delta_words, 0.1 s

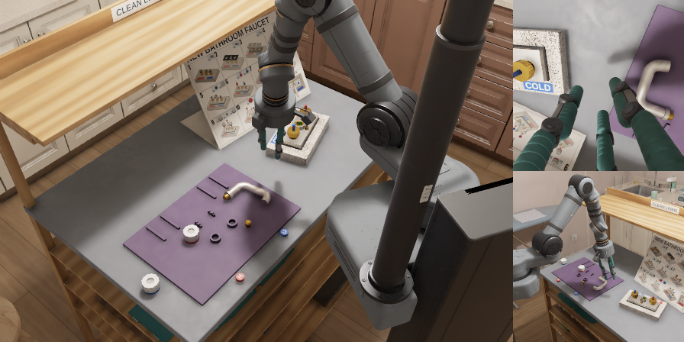R 51 940 1064, 1 98 21, 35 19 -92, 40. Base. Camera 1072, 0 70 72, 100 0 0

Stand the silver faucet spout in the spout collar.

R left 10 down 5 near 13 tipnear 4 ccw 15 tipright 3
